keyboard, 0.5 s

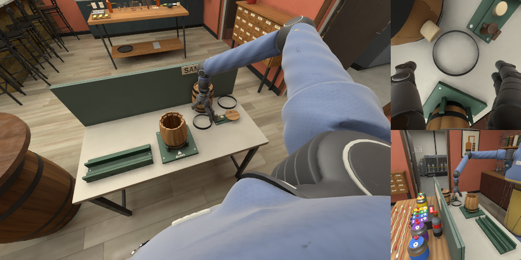R 53 787 773, 0 100 -2, 74 -1 -68, 152, tips 0 -100 172, 15 98 174, -15 98 174. Base. Camera 884, 0 79 62, 100 0 0

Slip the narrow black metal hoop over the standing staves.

> d3 f7 w3 q1
